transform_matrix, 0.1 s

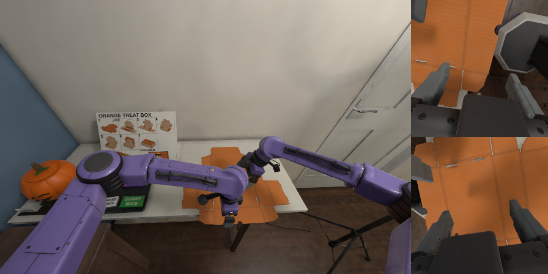R 494 -174 100, 0 42 -91, 100 -1 0, 94. L 365 -90 87, 5 0 -100, -100 1 -5, 94. Base. Camera 135 -4 646, 76 -3 -64, -4 -100 0
right matrix: 0.008 1.000 0.001 0.494 0.908 -0.008 0.420 -0.174 0.420 -0.003 -0.908 0.100; gripper: 0.094
left matrix: -0.010 -0.999 0.048 0.365 -1.000 0.010 -0.003 -0.090 0.002 -0.048 -0.999 0.087; gripper: 0.094
base: 0.000 0.000 0.000

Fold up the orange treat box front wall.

right matrix: 0.008 1.000 0.000 0.493 0.908 -0.008 0.420 -0.173 0.419 -0.003 -0.908 0.088; gripper: 0.054
left matrix: -0.010 -0.995 0.100 0.365 -1.000 0.010 -0.005 -0.091 0.004 -0.100 -0.995 0.073; gripper: 0.070
